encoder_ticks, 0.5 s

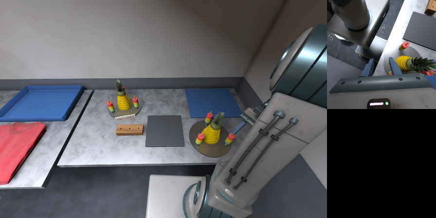R joints 20 12 -23 122 12 77 9, 298 -164 218, -25 43 -87, 86 50 0, 43. Torso joints 506. Base. Camera 2 153 716, 67 3 -75, 4 -100 0
2281,2184,1782,3434,2190,2923,2153,43,506,0,0,2048

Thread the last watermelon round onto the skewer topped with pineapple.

done
